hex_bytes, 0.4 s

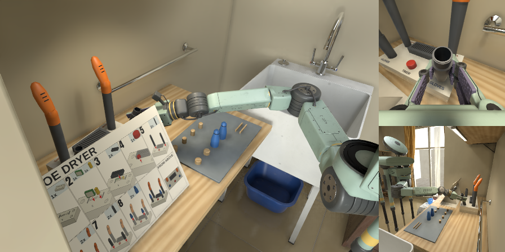R -169 576 766, -92 38 6, 6 -1 100, 29. Base. Camera 1514, 4 61 79, 100 -6 0

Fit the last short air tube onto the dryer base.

8228098847F25DB80EFFF800800800
